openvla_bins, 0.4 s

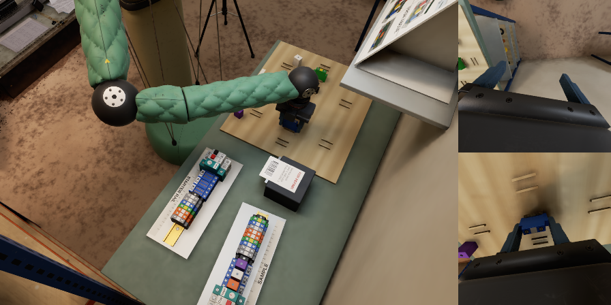R 205 -92 1111, 0 50 86, 87 42 -24, 53. L 484 -698 1216, -1 50 86, 74 -58 34, 110. Base. Camera 953, 0 -50 -86

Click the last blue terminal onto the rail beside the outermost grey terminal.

126 118 105 128 128 128 103 128 128 128 128 128 128 255 128 128 128
